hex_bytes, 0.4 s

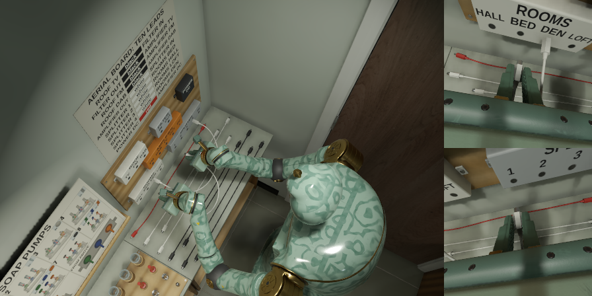R -152 1415 615, -61 71 34, 48 -1 88, 14. L -247 1418 451, -62 70 36, 49 0 87, 14. Base. Camera 1593, -2 91 42, 100 2 0

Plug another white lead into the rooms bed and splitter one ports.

88882283F8157FF7EBFED8867D38308147FF7EDFF0800800800
